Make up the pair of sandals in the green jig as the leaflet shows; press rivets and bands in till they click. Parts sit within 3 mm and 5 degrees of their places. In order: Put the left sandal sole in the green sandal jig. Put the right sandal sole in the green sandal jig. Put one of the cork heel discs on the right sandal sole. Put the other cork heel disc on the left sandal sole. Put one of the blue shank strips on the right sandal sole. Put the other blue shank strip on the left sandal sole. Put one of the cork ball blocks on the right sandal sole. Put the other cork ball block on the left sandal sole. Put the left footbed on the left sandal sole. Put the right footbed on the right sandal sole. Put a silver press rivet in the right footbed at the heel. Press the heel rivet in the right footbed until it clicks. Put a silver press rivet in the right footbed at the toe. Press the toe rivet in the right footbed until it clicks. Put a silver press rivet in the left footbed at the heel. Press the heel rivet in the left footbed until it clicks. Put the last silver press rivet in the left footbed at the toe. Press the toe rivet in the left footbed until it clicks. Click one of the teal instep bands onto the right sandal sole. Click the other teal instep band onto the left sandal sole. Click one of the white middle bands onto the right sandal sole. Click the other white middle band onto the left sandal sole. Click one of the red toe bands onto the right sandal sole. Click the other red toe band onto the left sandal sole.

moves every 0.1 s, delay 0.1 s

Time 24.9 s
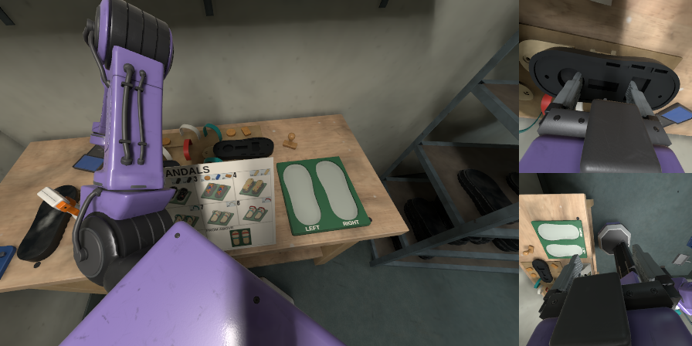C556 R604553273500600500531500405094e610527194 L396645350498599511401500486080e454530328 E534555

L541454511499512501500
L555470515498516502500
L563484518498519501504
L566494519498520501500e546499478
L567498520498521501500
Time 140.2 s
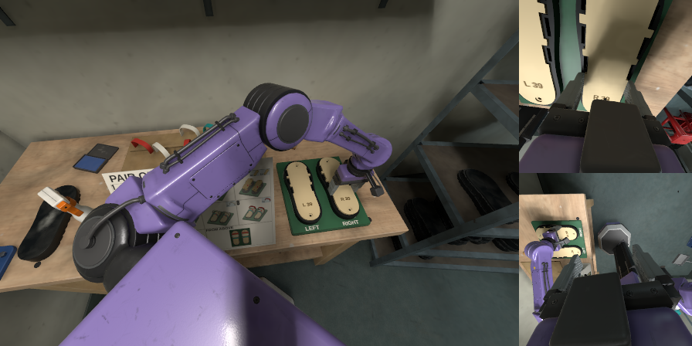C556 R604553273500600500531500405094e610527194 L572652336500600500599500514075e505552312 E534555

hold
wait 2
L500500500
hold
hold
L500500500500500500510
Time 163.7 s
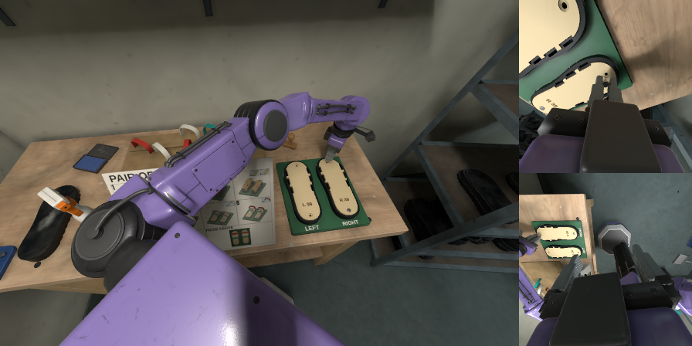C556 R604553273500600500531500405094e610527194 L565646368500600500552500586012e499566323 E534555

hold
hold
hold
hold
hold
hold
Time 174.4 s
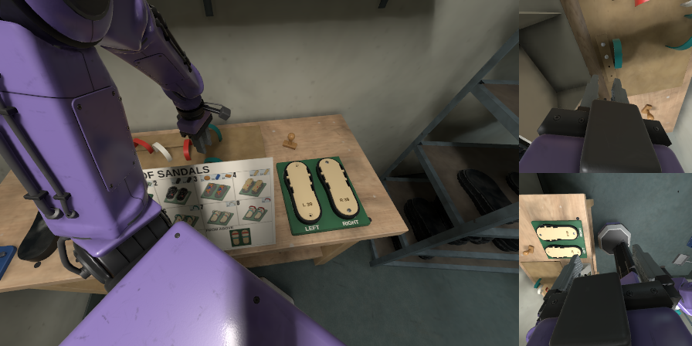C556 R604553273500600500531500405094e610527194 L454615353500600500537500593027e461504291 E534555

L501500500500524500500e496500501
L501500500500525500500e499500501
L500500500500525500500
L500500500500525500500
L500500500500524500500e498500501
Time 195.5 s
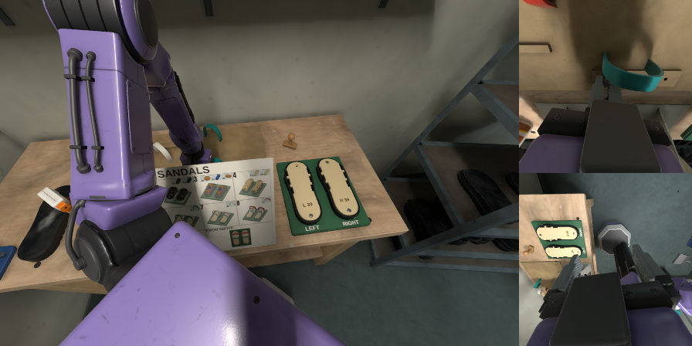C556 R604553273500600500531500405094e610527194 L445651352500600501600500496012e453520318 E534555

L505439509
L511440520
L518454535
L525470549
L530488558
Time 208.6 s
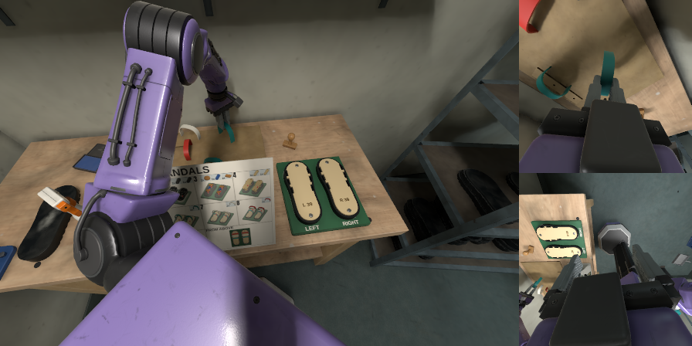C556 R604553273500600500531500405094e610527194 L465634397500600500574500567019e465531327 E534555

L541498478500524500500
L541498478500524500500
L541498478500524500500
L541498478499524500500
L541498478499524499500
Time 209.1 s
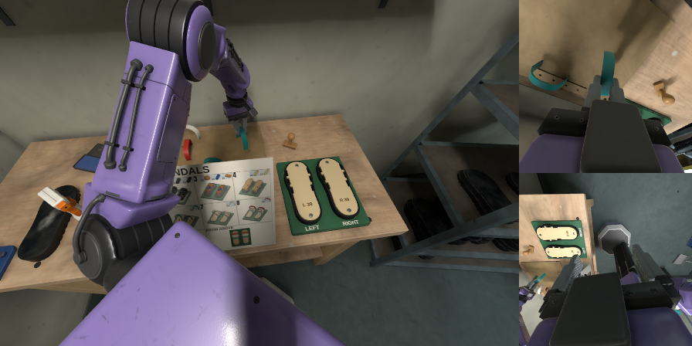C556 R604553273500600500531500405094e610527194 L482633388500600500592500538019e471527322 E534555

L541498478500524499500
L540498478500524499500
L540498478500524500500
L541498478500524500500
L541498478500524500500
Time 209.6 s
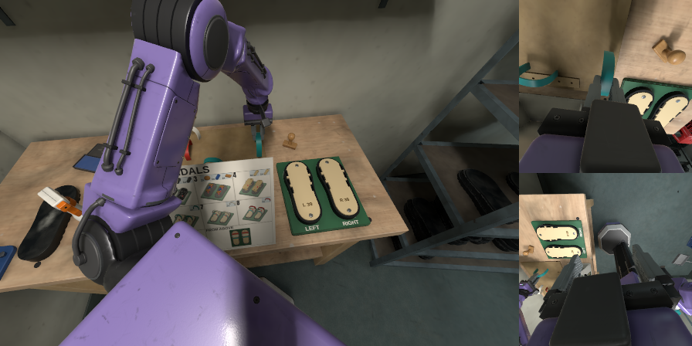C556 R604553273500600500531500405094e610527194 L499632380500600500600500504019e477525317 E534555

L541498478500524500500
L540498478500524500500
L540498478499524500500
L541498478499524500500
L541498478500524500500
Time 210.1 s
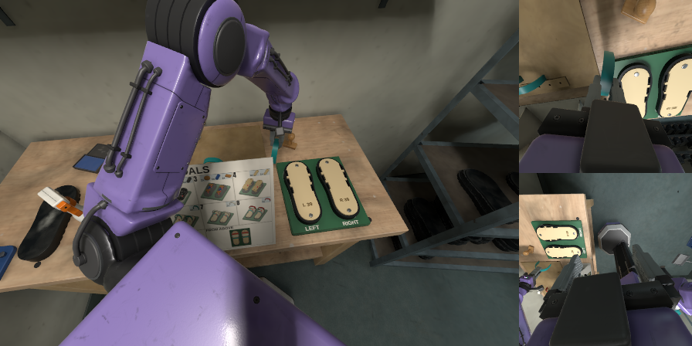C556 R604553273500600500531500405094e610527194 L515631371500600500596500473019e481525314 E534555

L541498479500524499500
L541498478500524499500
L541498478500525500500
L541498478500524500500
L541498478500524500500
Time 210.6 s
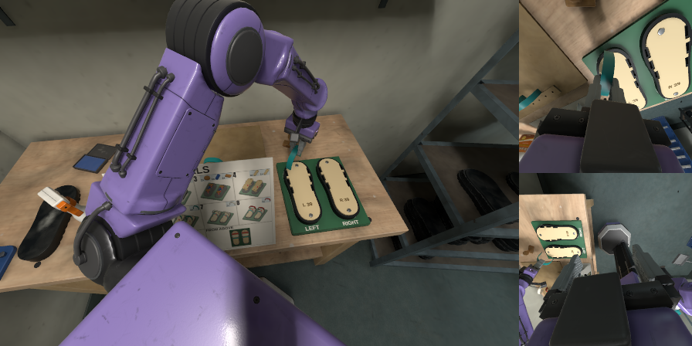C556 R604553273500600500531500405094e610527194 L534630362500600500579500438019e488527312 E534555

L540498478500524500500
L541498479500524499500
L540498479500524500500
L541498479500524499500
L540498478500524500500
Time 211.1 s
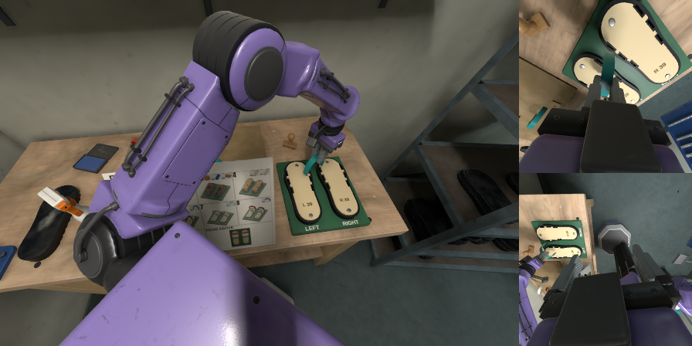C556 R604553273500600500531500405094e610527194 L551630353499600500553500415019e494532310 E534555

L540498478500524499500
L538499479500523500500
L534502482500520500500e512520503
L529507484500517500500
L519512490500511499500
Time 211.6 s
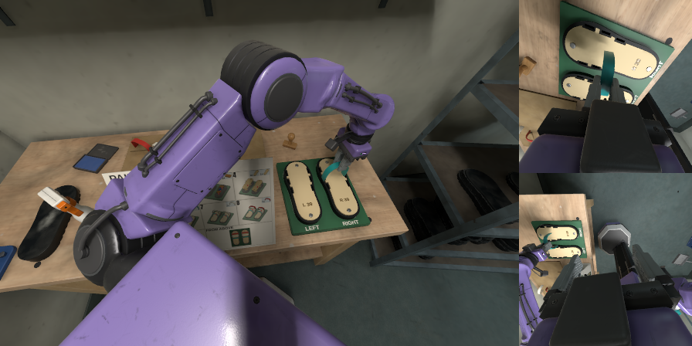C556 R604553273500600500531500405094e609527194 L567629345499600500523500403019e501539310 E534555

L510514495
L503511499
L500506500
L500502500500500500500
hold
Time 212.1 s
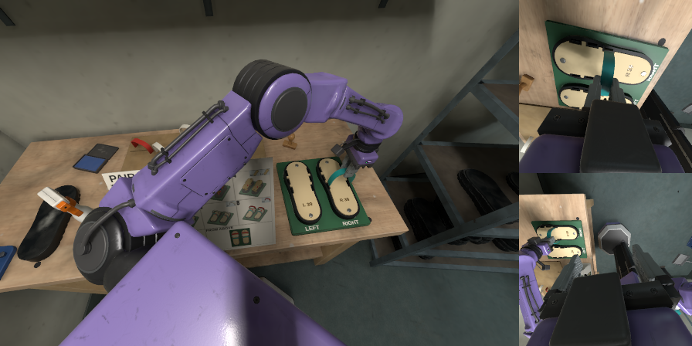C556 R604553273500600500531500405094e610527194 L570634343500600500516500401019e502542310 E534555

hold
hold
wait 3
L500504500
L500508500e499505505
L500511500e499507506
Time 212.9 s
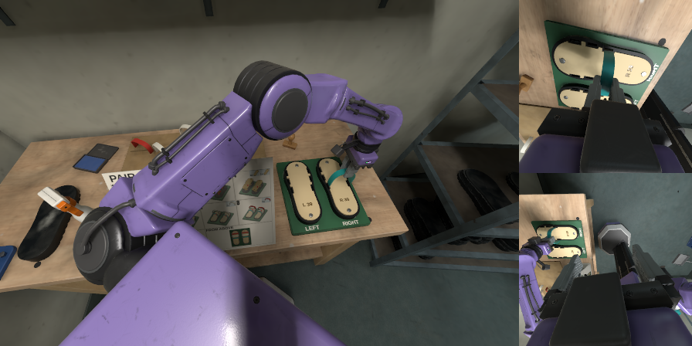C556 R604553273500600500531500405094e610527194 L571635343500600500516500401019e503543310 E534555

L500510501e498507507
L500509501e499506504
L500508501e500505502
L500508499e500504501
L500507500
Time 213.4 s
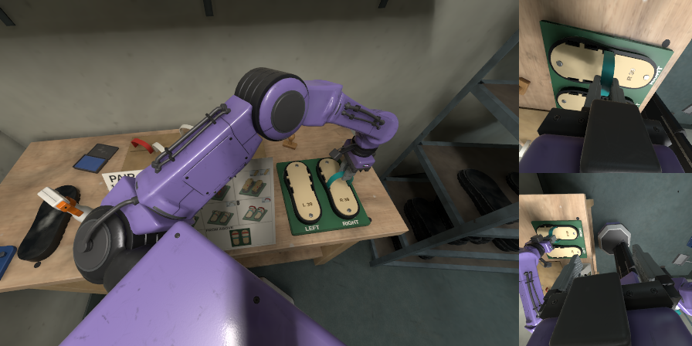C556 R604553273500600500531500405094e610527194 L571639343500600500516500401019e502546312 E534555

hold
hold
hold
hold
L499507500
L500514500
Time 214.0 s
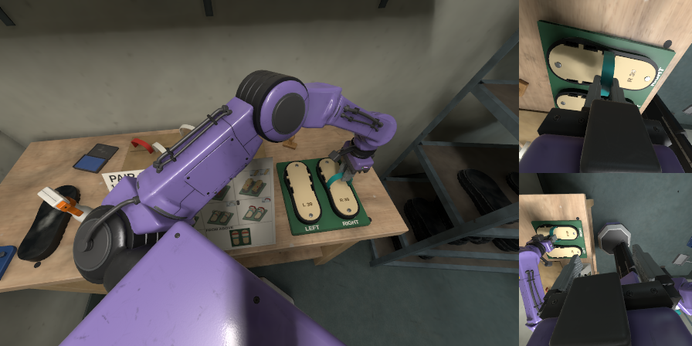C556 R604553273500600500531500405094e610527194 L571640343500600500516500401019e503547313 E534555

L500519500
L499519500
L499520500
L499519500
L499512500
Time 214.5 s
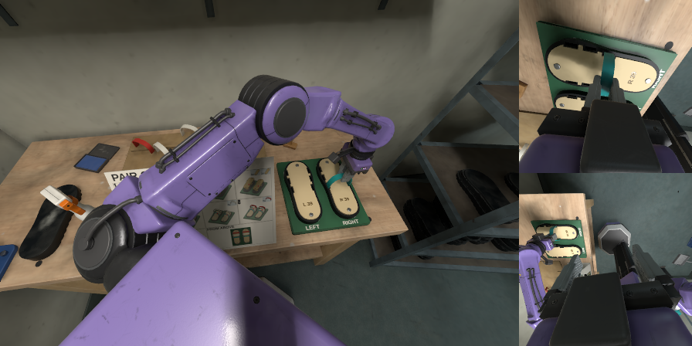C555 R604553273500600501531501405094e611528195 L572642344501600501516500401019e504549314 E534555

L499505500
L499500500
L499496500
L499495500
hold
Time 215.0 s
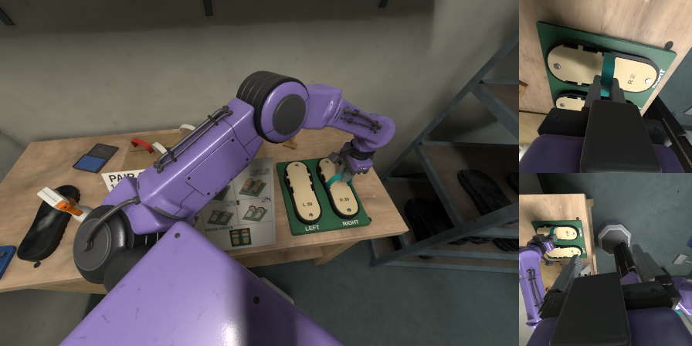C556 R604553273499600500531500405094e609527194 L571641343500600500515500401019e503547312 E534555

L499496499
hold
hold
hold
hold
L499501500
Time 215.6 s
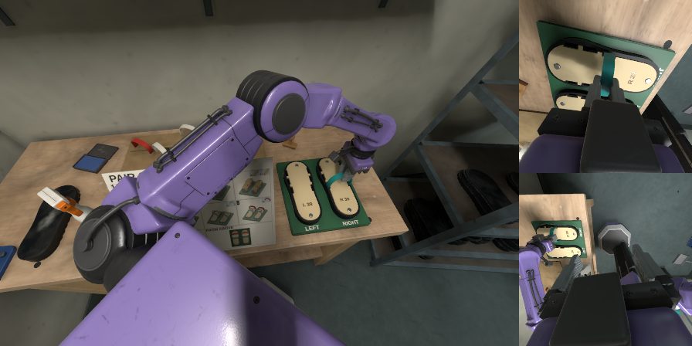C556 R604553273499600500531500405094e609527194 L571641343500600500516500401019e503547312 E534555

L499504500500500500510
L499504500500500500508
L499501500
L499491500
L496481501
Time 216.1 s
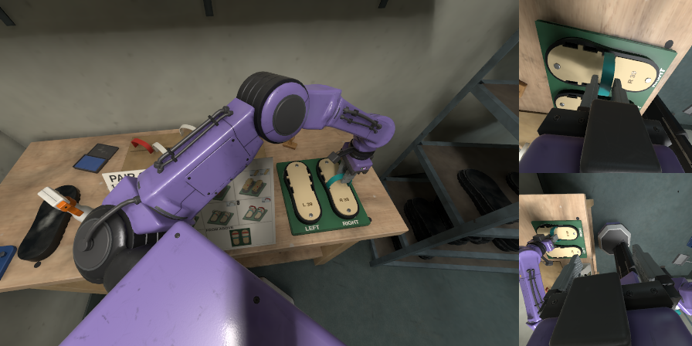C556 R604553273500600500531500405094e610527194 L571641343500600500516500401027e503547313 E534555

L482475507500501500500
L465475514500502500507
L448482520500503500500
L439490524500503500500
L435496525500503500500
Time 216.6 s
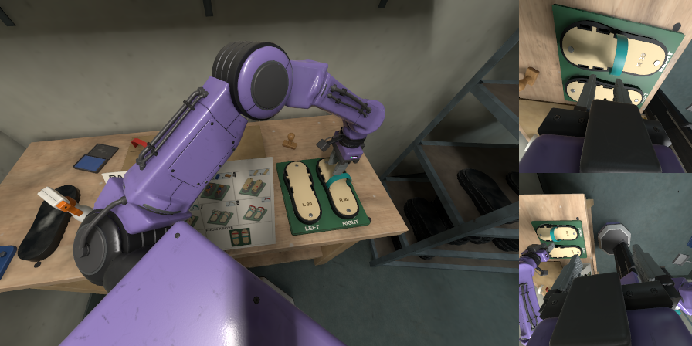C556 R604553273499600500531500405094e610527194 L556632348500600500513500401034e492535315 E534555

L434498525
L434498524500503501500
L434498522
L433498520500503501500e451485511
L432498518500503500500e450487509
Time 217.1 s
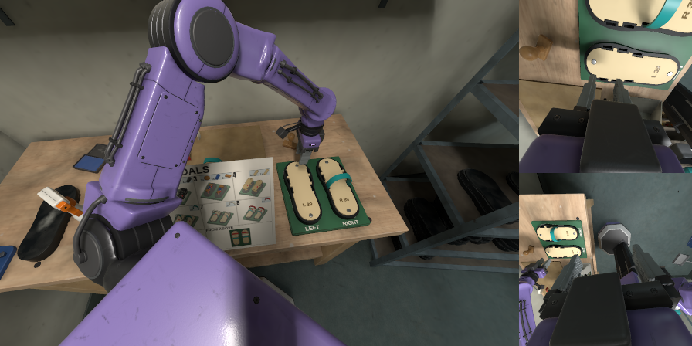C556 R604553273499600500531500405094e610527194 L532632357500600500510500400034e477527319 E534555

L431498515
L431498513500503500500
L430497509500503501500
L430497507500503501500
L430497504500503501500
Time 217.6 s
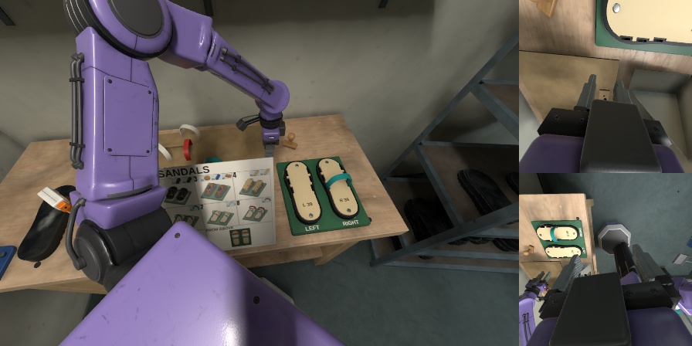C556 R604553273499600500531500405094e610527194 L500631363501600500505500400034e452521320 E534555

L430498502
L429498500500502501500
L429498499499502501500e448498484
L430498498499503501500
L433499497500503501500
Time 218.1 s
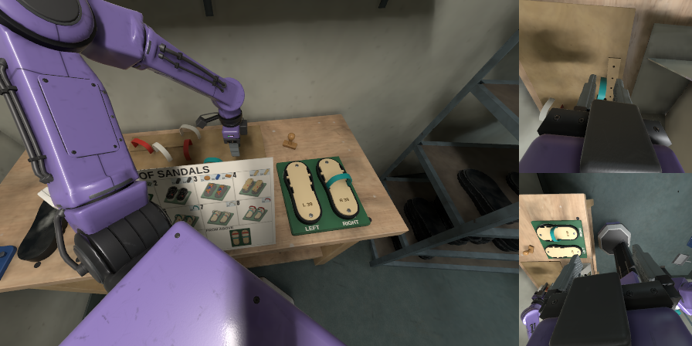C556 R604553273499600500531500405094e610527194 L474630363501600500502500400034e435519316 E534555

L441502497500503501500e472497481
L452506498e489495486
L469511500e504495496
L484513501e510498503
L494511501
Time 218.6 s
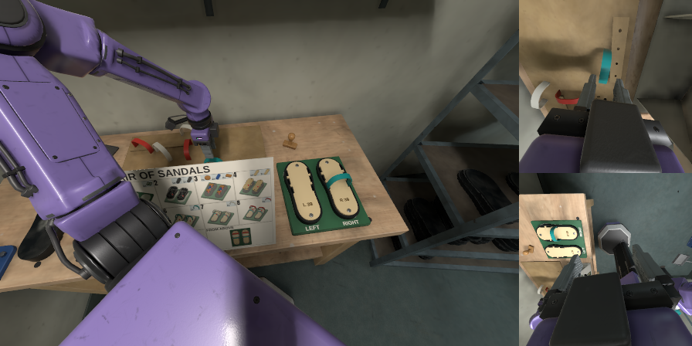C556 R604553273500600500531500405094e610527194 L454632362501600500498500400034e423519309 E534555

hold
hold
hold
hold
hold
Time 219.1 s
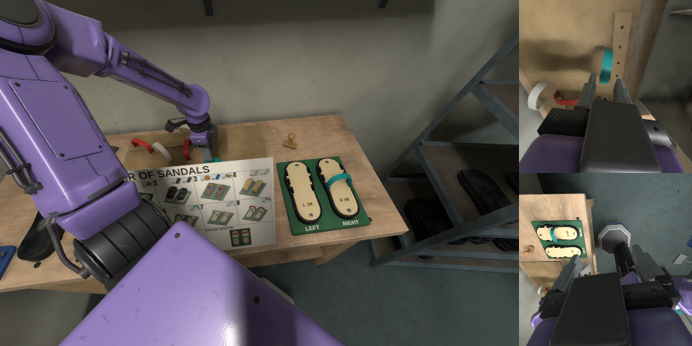C556 R604553273500600500531500405094e610527194 L452634362500600500499500400034e425518310 E534555

hold
hold
hold
L501507500
L501515501
L501521501
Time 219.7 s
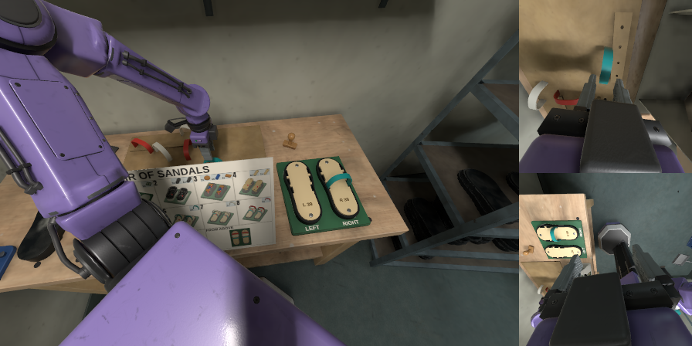C556 R604553273500600500531500405094e610527194 L453635362500600500499500400034e426519312 E534555

L501523501
L500520500
L500516499
L500509499
hold
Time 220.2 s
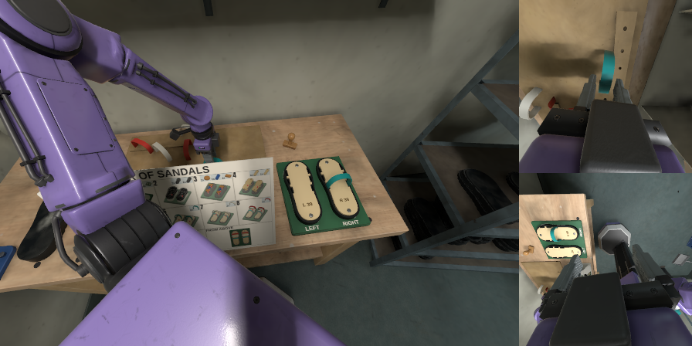C556 R604553273500600500531500405094e610527194 L453643362500600500499500400034e428523316 E534555

L500501500
L500500500500500500466
hold
L500500500
hold
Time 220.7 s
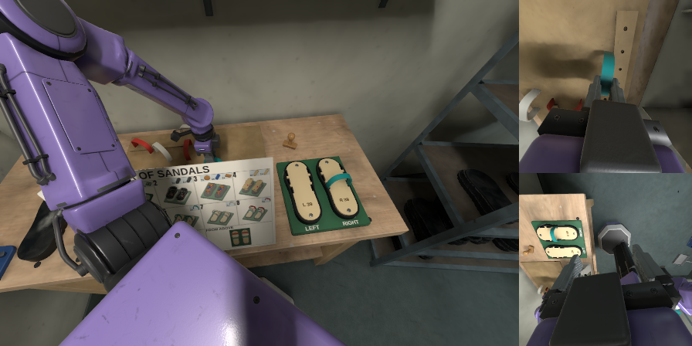C556 R604553273500600500531500405094e610527194 L453644362500600500499500400019e428523317 E534555

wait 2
L500491500
L502480500
L512469500501499500500
L526464499
L543467499500498500500
L556474499499497500500
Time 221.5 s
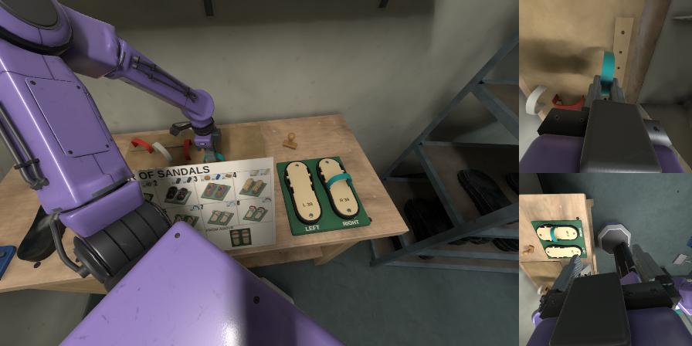C556 R604553273500600500531500405094e610527194 L458634362500600501500501400019e431517312 E534555

L563479499499496500500
L566482499
L566482496500497499500
L565482492500497499500
L564481488500496499500
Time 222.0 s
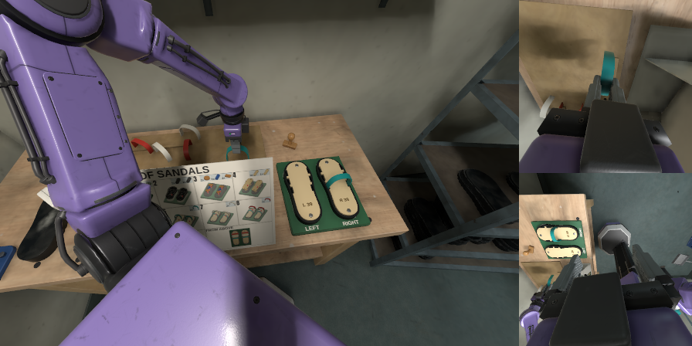C556 R604553273500600500531500405094e609527194 L481626362499600500504500400019e443515312 E534555

L563481484e534496495
L562481480500497499500e533496492
L561481476500497499500e532496489
L559482471500496500500e532495486
L557482468500496500500e532496484
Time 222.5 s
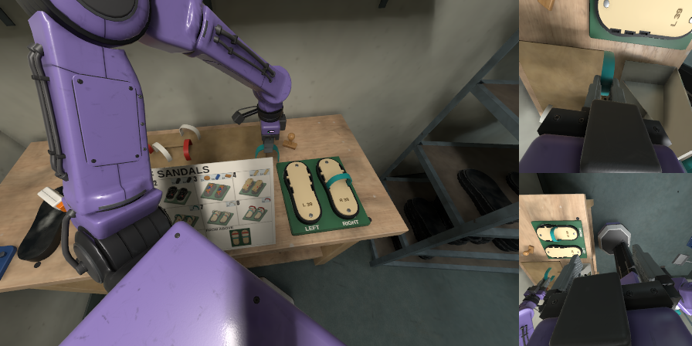C556 R604553273500600500531500405094e610527194 L509618354500600500509500400019e461512308 E534555

L556482466
L554484466500497499500
L549496469500497499500
L540512474
L526530483
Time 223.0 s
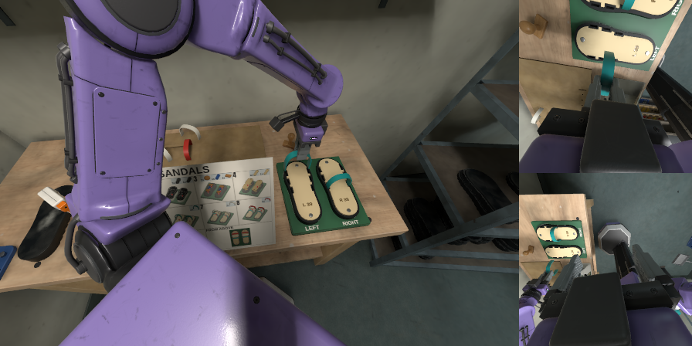C556 R604553273500600500531500405094e610527194 L532612341500600501514501401019e474513303 E534555

L514541492
L504545498
L500544500
L499535500
L499525499
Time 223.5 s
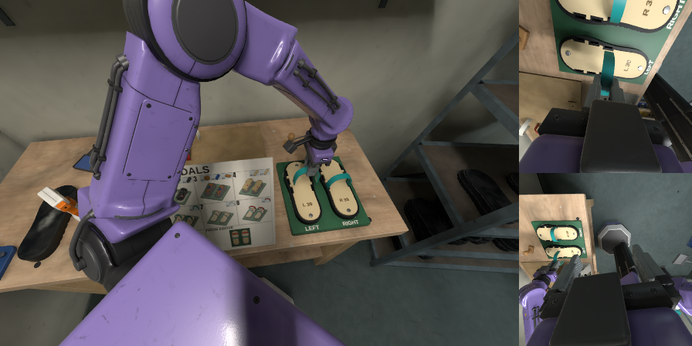C556 R604553273500600500531500405094e610527194 L537627338500600500514500401019e482518305 E534555

L500514500
hold
hold
L499500500
hold
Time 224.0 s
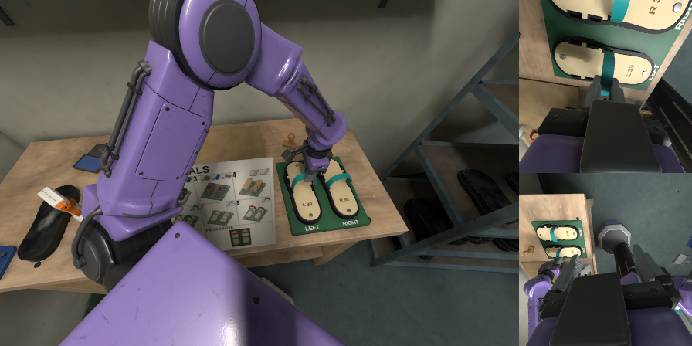C556 R604553273500600500531500405094e610527194 L537634338500600500514500401019e484521307 E534555

hold
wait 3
L500505500499499500500
L500510500
L500513500
L500513500
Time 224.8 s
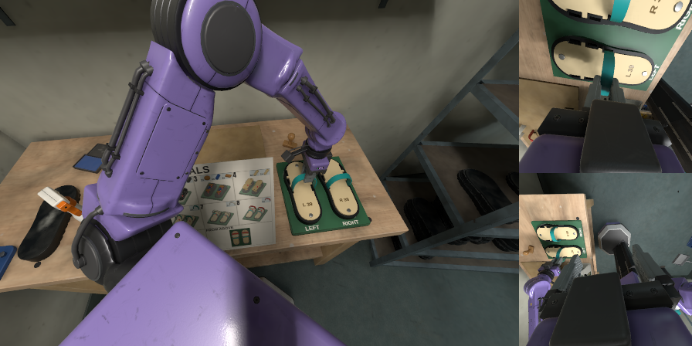C556 R604553273500600500531500405094e610527194 L537636338500600500515500401019e485522308 E534555

L500511500
L500510499
hold
L500503500
hold
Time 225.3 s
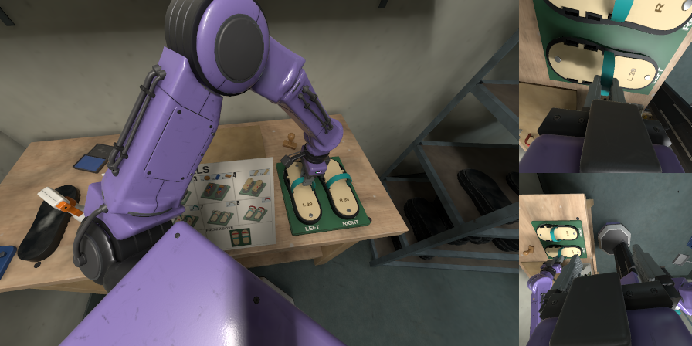C556 R604553273500600500531500405094e610527194 L537640338500600500515500401019e487524309 E534555

hold
hold
L500506500
L500512500
L500516500
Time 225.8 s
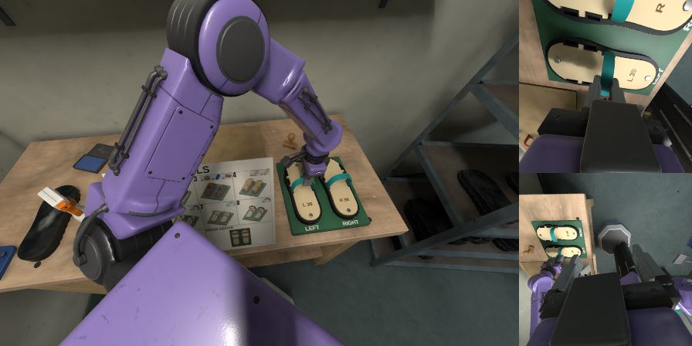C556 R604553273500600500531500405094e610527194 L537641338500600500515500401019e487524309 E534555

L499517500
L499517500
L499516500
L499511500
L499505500
